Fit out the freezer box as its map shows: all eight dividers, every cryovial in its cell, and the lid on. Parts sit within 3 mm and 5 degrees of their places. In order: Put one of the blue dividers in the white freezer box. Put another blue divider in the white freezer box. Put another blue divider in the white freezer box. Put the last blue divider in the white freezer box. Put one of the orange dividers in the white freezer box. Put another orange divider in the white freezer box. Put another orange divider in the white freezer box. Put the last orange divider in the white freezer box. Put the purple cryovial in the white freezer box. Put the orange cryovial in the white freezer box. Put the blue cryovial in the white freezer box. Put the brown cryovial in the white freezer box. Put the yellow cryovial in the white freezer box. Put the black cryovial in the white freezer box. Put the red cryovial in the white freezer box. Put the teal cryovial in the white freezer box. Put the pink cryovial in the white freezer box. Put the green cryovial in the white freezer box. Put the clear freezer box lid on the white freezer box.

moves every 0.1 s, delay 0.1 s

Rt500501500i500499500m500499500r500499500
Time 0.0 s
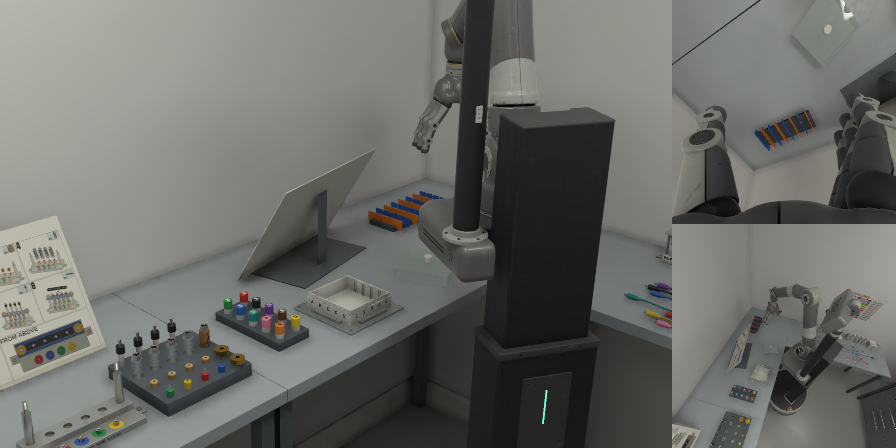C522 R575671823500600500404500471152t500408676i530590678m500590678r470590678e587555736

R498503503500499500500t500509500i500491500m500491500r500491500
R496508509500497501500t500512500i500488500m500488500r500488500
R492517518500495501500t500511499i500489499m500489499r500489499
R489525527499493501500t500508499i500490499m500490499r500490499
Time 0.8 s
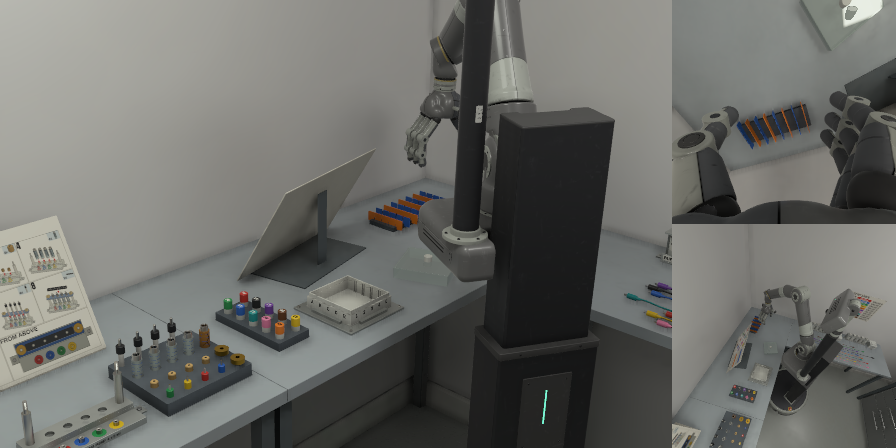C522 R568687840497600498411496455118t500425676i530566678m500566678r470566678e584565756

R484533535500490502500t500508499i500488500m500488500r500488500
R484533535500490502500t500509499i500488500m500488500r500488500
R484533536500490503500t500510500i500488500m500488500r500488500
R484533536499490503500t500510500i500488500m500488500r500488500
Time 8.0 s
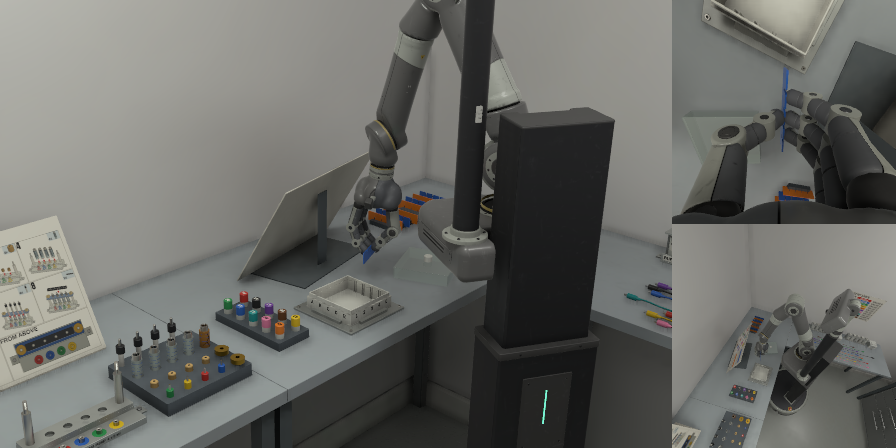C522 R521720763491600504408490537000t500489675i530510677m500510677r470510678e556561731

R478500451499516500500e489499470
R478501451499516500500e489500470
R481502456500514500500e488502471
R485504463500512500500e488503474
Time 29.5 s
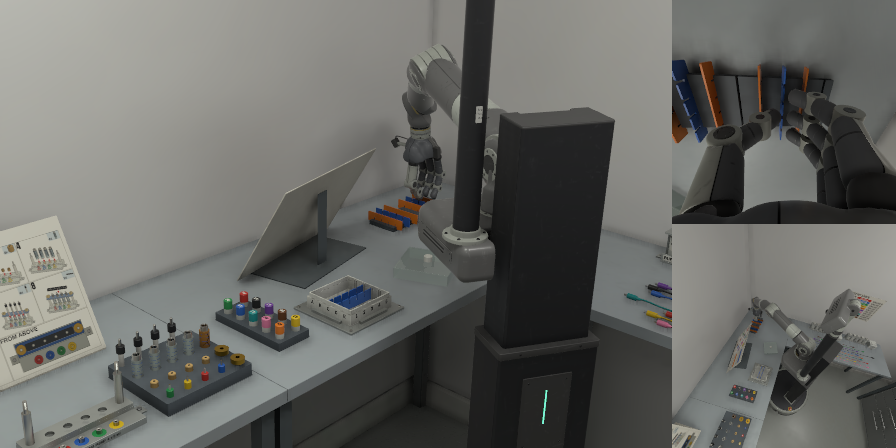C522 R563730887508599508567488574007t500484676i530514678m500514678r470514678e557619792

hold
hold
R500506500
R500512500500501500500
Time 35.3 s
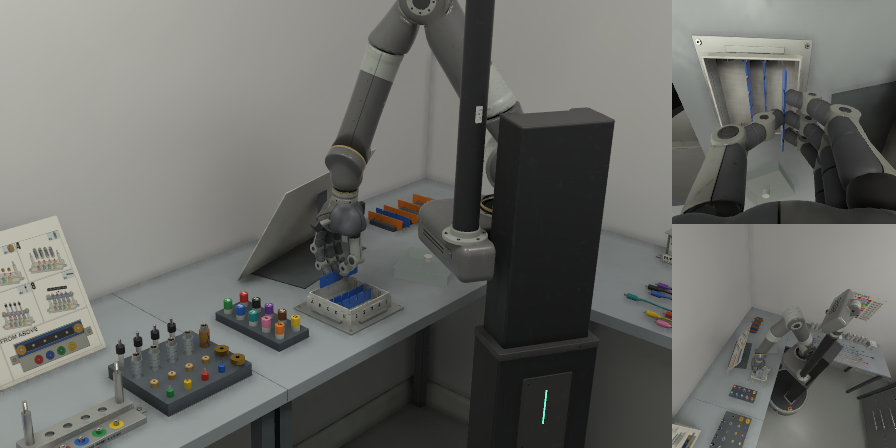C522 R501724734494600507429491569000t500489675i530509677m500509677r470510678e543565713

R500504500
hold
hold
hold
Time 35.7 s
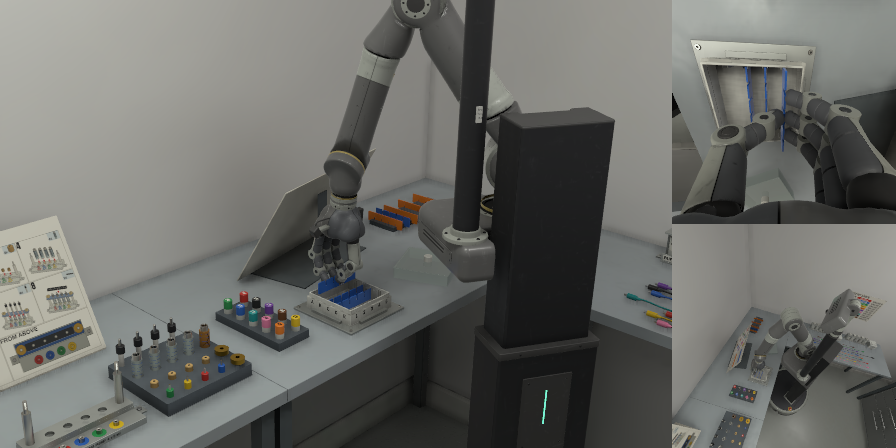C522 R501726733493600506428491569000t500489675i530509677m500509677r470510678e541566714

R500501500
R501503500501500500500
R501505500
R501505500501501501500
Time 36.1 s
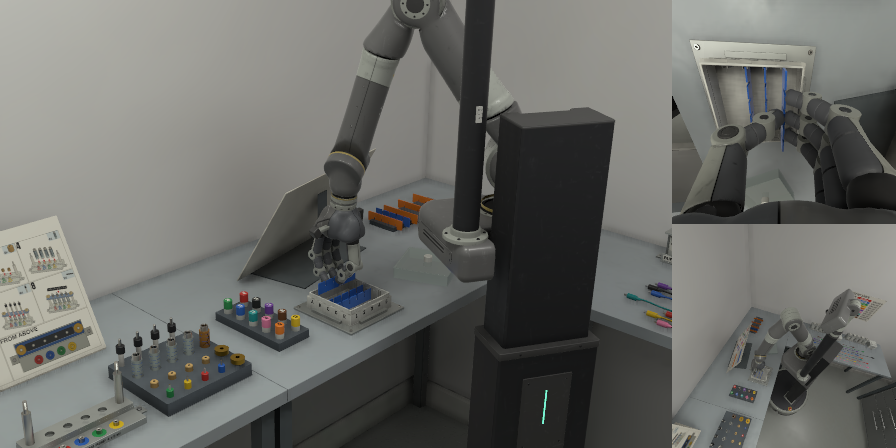C522 R501727733493600507428490569000t500489675i530509677m500509677r470510678e540566713

R500505501
R501506500i500492497r500491496
R500506500
R500505500
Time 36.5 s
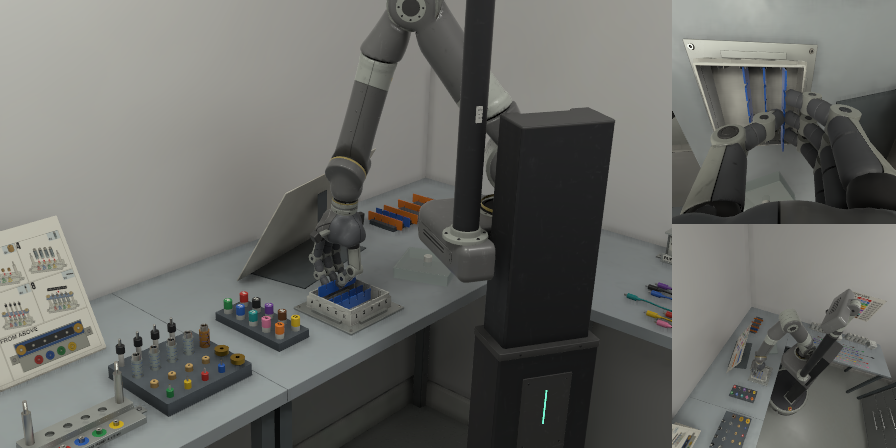C522 R501729733492599508429489569000t500489675i530509677m500509677r470510678e538568713

R500505500
R500505500
R500506500
R500505500
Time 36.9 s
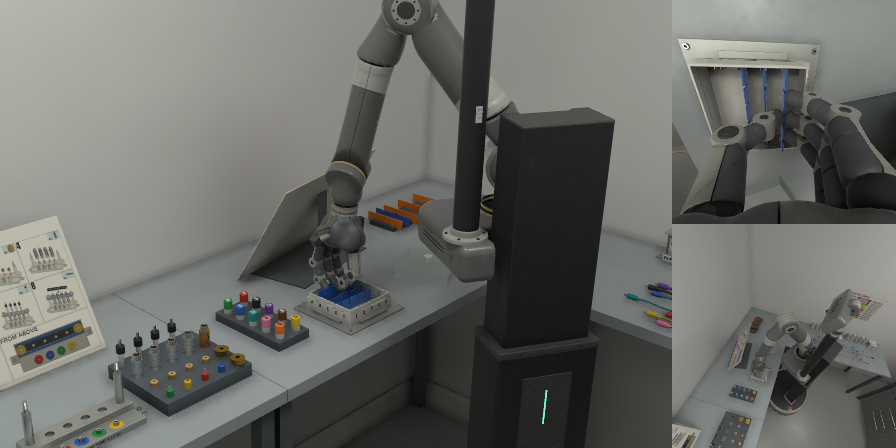C522 R501732733493599508429489569000t500489675i530509677m500509677r470510677e536569714

R500503500
hold
hold
Rt500509496i500495498m500496498r500495498
R501499500t500501500i500499500m500499500r500499500
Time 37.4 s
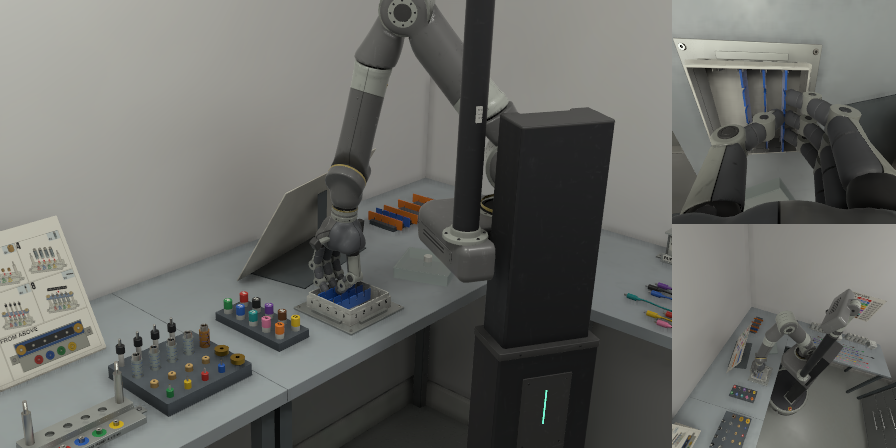C522 R501733733492599508429489569000t500489675i530509677m500509677r470510677e534570714

R501498500t500499500i500501500m500501500r500501500
R500498500t500498500i500502500m500502500r500503500
Rt500498500i500502500m500503500
hold
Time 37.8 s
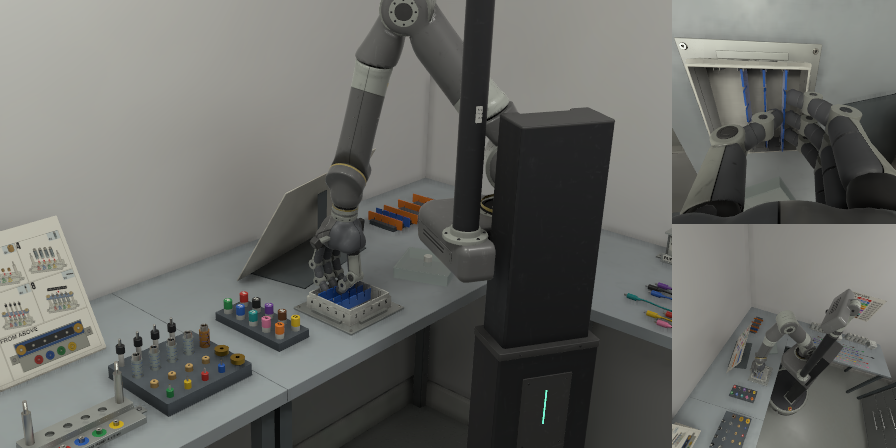C522 R501732733492599508429489569001t500487675i530511678m500511678r470511678e535570714

Rt500499500m500501500
R500498500t500498500
R500491500
R502483502i500502500m500501500r500501500
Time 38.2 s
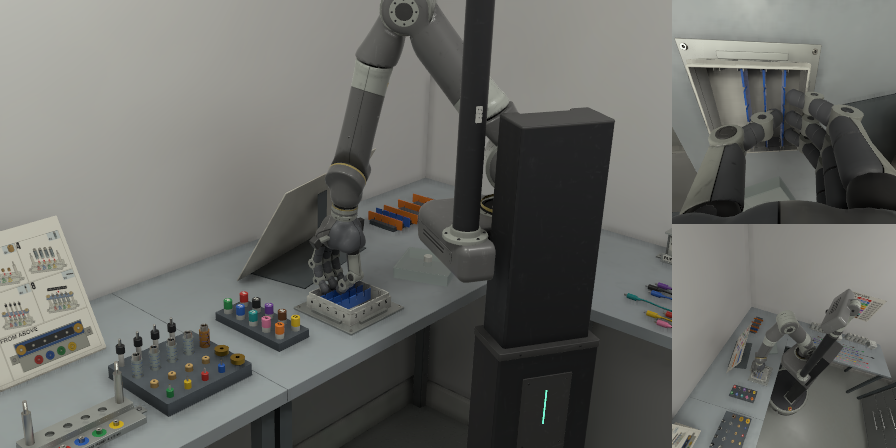C522 R501732733492599508429489569003t500486675i530512678m500512677r470513678e535570714

R507476510500496500500t500499500
R512475521500492499500t500499500i500502500m500502500r500501500e528483510
R518484533500488500500e522489518
R522495542500485500500i500501500r500501500e516495527
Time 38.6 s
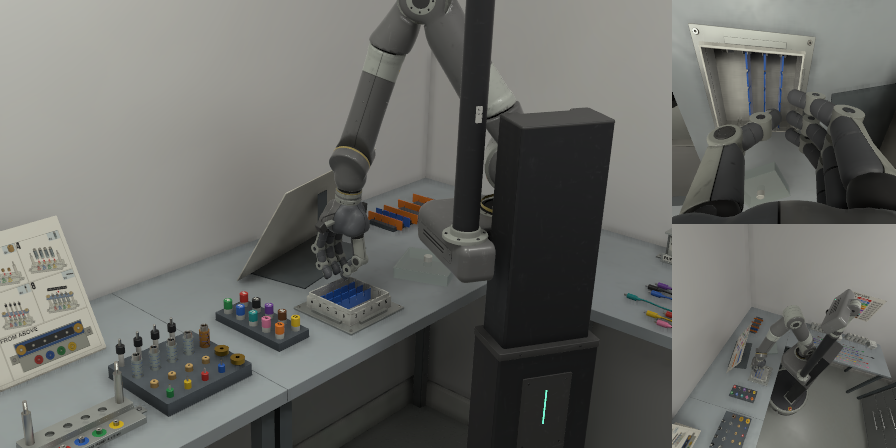C522 R504723738492599507425489565006t500484675i530513678m500513677r470514678e545563716

R525500545500484500500t500499500e514499531
R525500545500483500500e514500530
R524500542500484500500e513501528
R522500540500485500500e512502526
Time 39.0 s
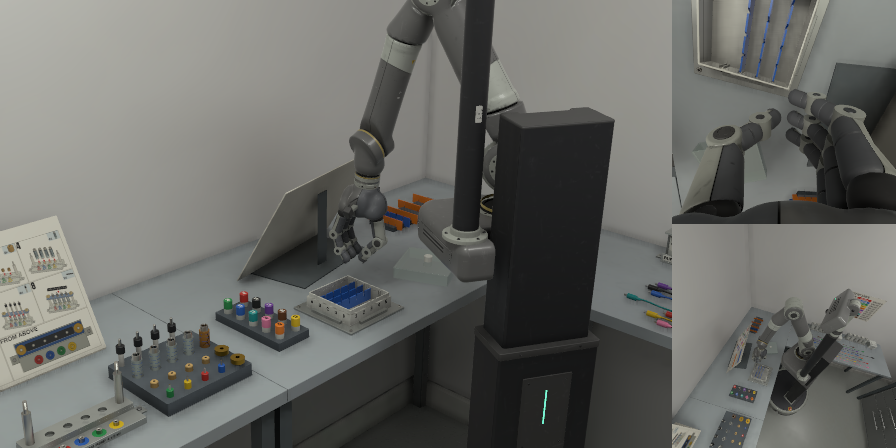C522 R514721757490599505411489545008t500484675i530514678m500514678r470514678e552562729

R521500540500485500500e514503527
R522500540501484500500e517504528
R523500542501484500500e519505528
R523500544500484500500e520506529
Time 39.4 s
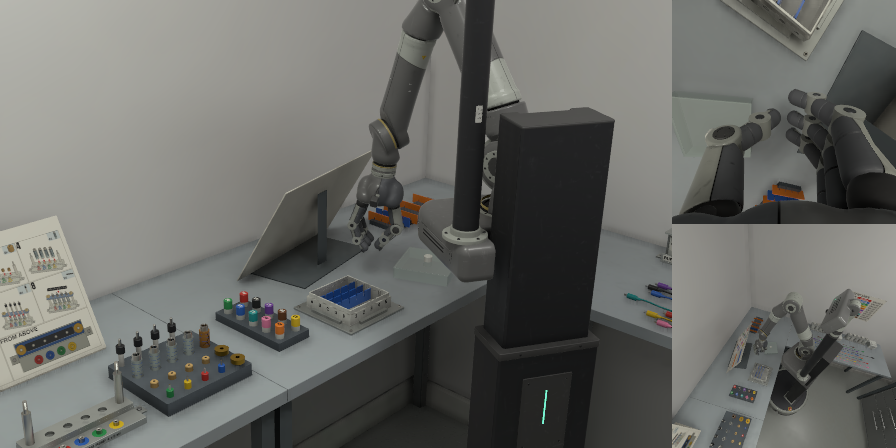C522 R524721775489599502403489523008t500483675i530514678m500514678r470514678e559563741

R523500545500484500500e520507529
R523500545501483500500
R523500545501483500500
R521500547500483500500
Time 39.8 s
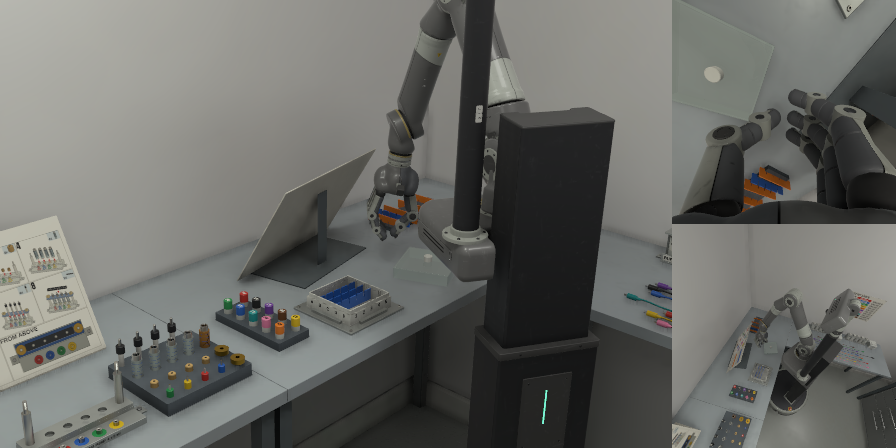C522 R535721795489599500401489497008t500483675i530514678m500514678r470514678e569566754

R517500549500483500500
R513500549500483500500
R509500549501483500500
R506500550501483500500
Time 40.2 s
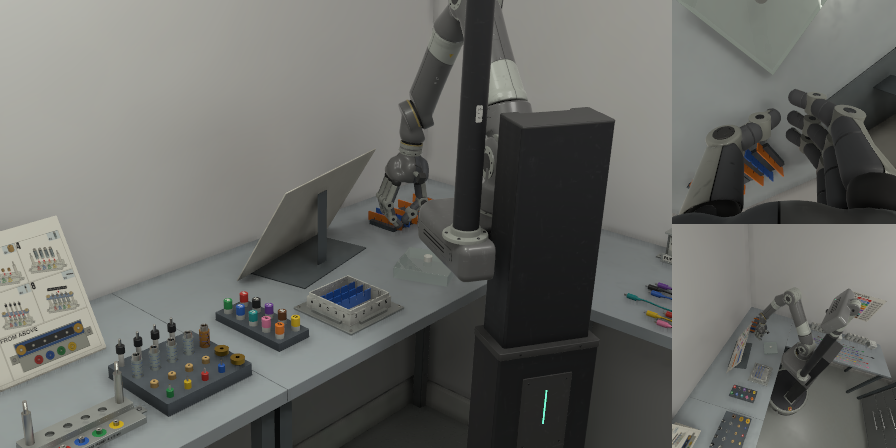C522 R543721816489599496405488471008t500483675i530514678m500514678r470514678e576573766

R501500551500483500500
R497500551500484500500
R494500550501484500500
R493500550501483500500
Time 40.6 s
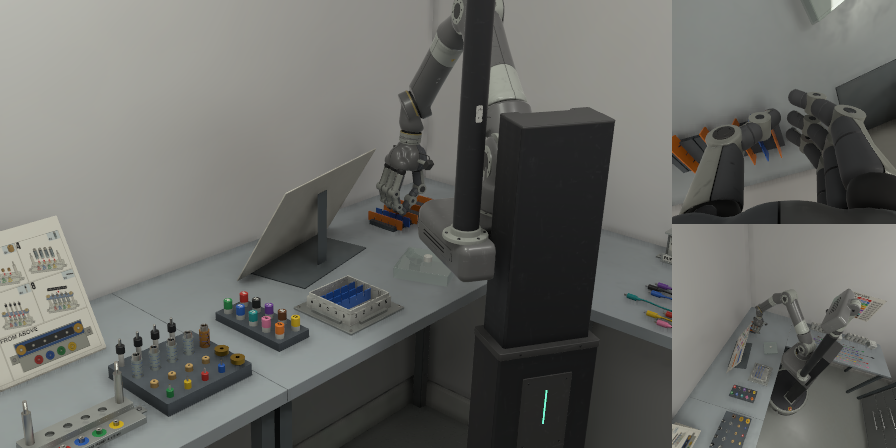C522 R544721839490599493416488447008t500483675i530514678m500514678r470514678e579584779

R493505546501485500500e494535524
R493515539501488501500e492537522
R495519527501491501500
R498518513
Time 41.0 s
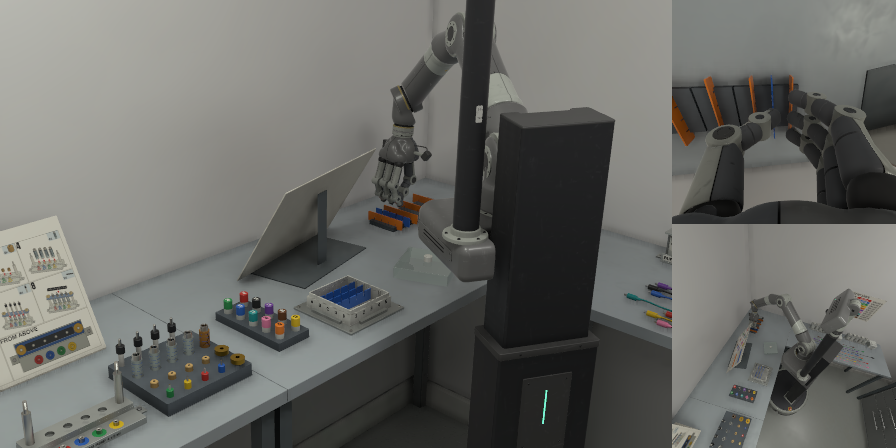C522 R541724859492599491430488429008t500483675i530514678m500514678r470514678e577600789

R499513504501499500500
R499507501
R499503501
R500501500
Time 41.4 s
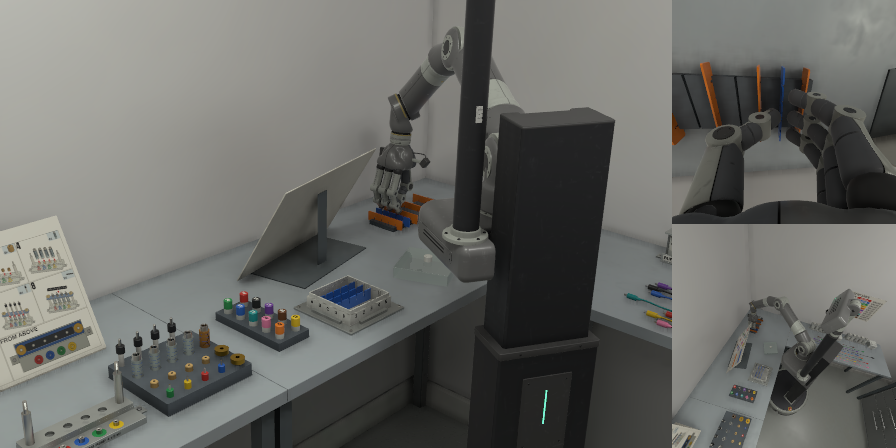C522 R540730863492599491434488426008t500483675i530514678m500514678r470514678e576607793

hold
hold
hold
R501505500
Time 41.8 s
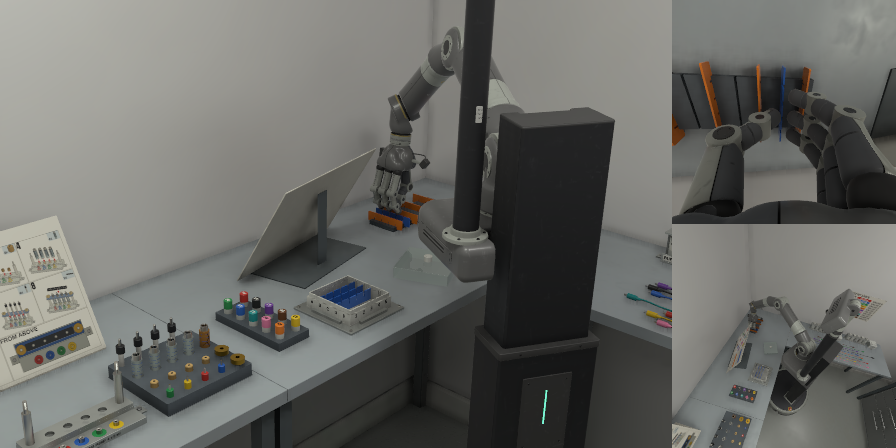C522 R540731863492599491433488426008t500483675i530514678m500514678r470514678e576607793

R501511500
R501513500
R500511500
R500506499
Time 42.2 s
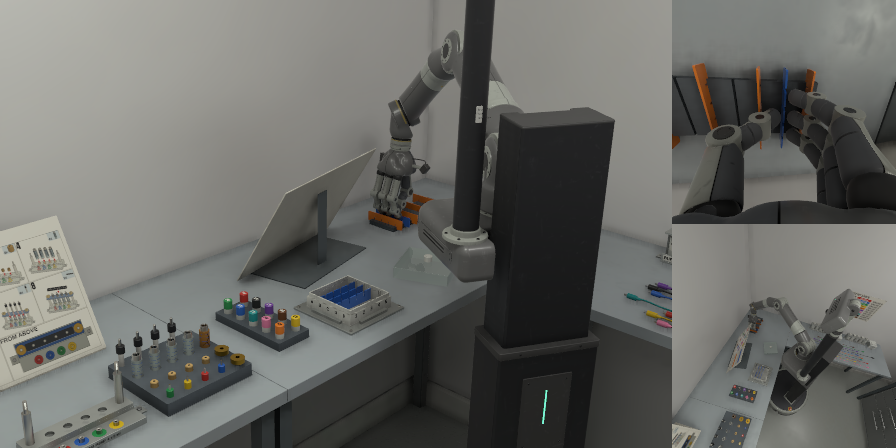C522 R540735863492599491433488426008t500483675i530514678m500514678r470514678e576609794

hold
hold
Rt500503500i500496500m500497500r500497500
Rt500504500m500496500r500496500
Ri500495500r500496500
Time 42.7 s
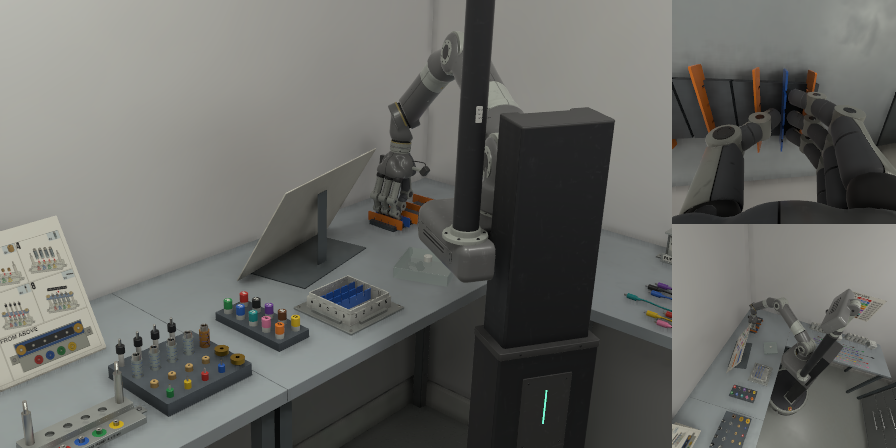C522 R540736863492599491433488426007t500484675i530514678m500514678r470514678e576610794

Rt500504500i500495500m500496500r500496500
Rt500504500m500496500r500496500
Rt500499500i500501500m500496500r500496500
Rt500505498i500497498m500499499r500498499
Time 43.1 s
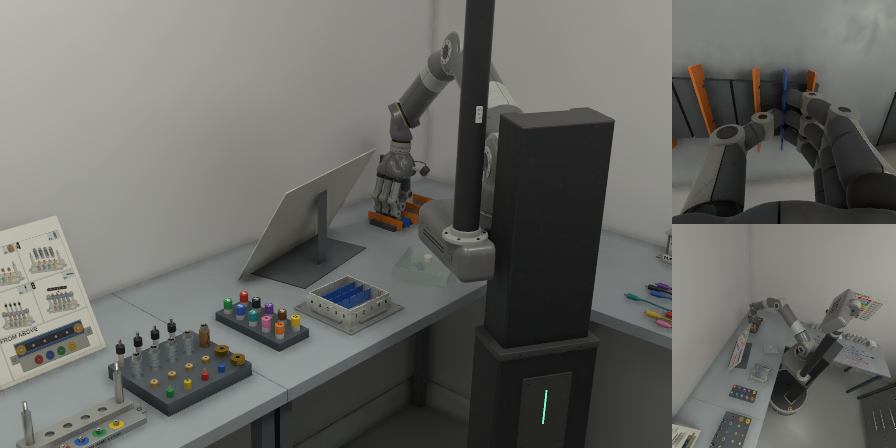C522 R540736863492599491433488426000t500487676i530509679m500510678r470510678e576610794

Rt500512495i500493497m500496498r500495498
Rt500518491i500491496m500494496r500493496
R500499500t500516492m500493497
R500491500t500516492i500490496m500492497r500492496
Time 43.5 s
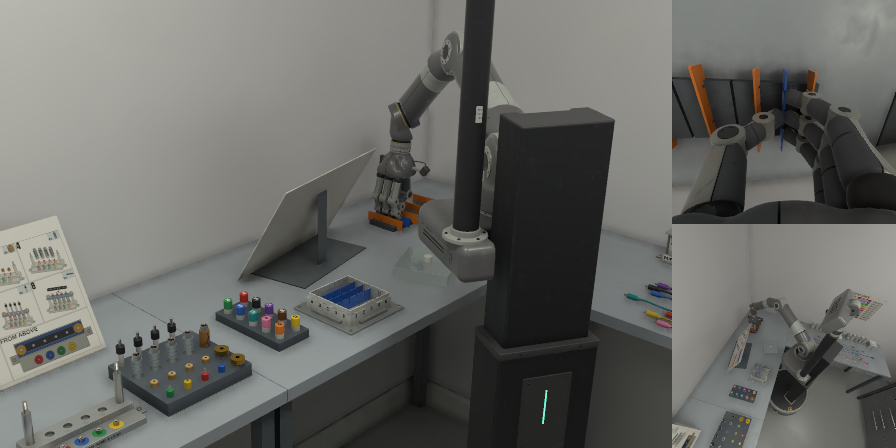C522 R540736863492599491433488426000t500488675i530509678m500509677r470509678e576610794

R500482500
R501471497
R503466491500498500500
R509474476500492500500
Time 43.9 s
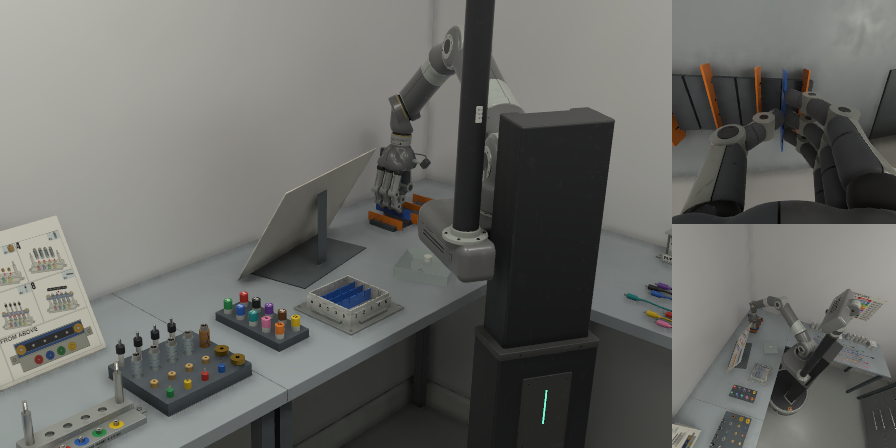C522 R541728862492599491433488426000t500489675i530509678m500509677r470509677e576605792

R514486460500488500500
R517495453500486500500
R517498451500485500500
R515500450499485499500
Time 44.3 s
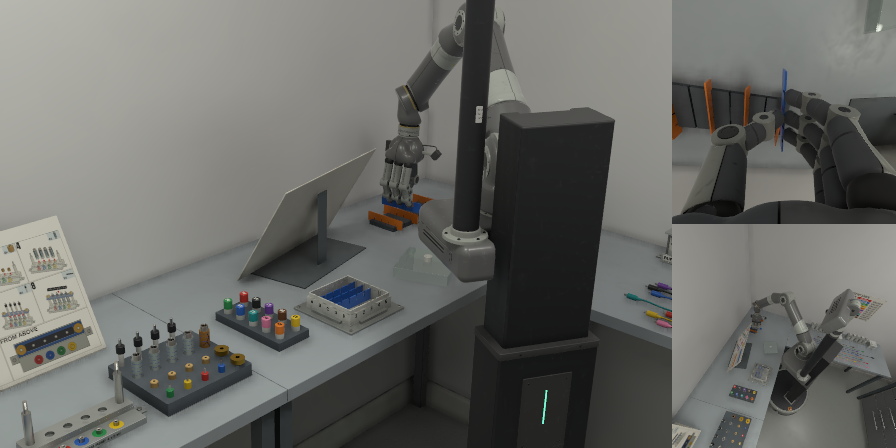C522 R546721847493599491446489416000t500489675i530509678m500509677r470509677e582589783

R513500449499484499500
R509500449500484500500
R504500448500484500500
R499500448499484499500e497481479
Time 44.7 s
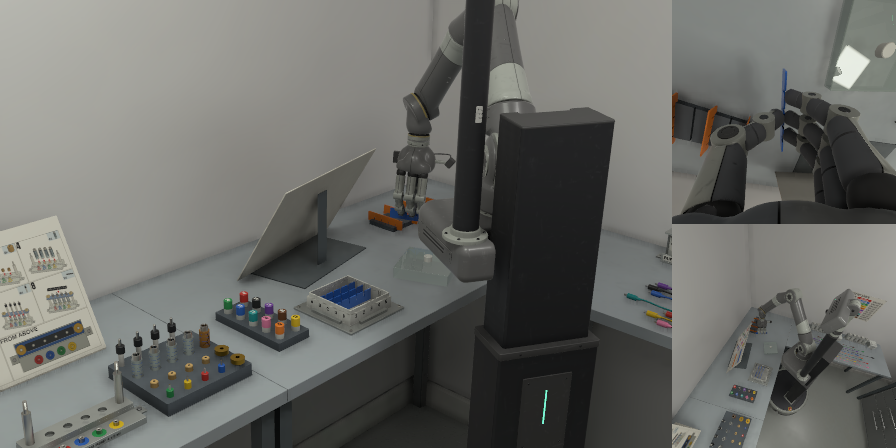C522 R552721824496599491468490406000t500489675i530509678m500509677r470509677e587578774

R494500449499484500500e493483480
R490500450500484500500e493485481
R487500450500485500500e491488482
R483500450499485500500
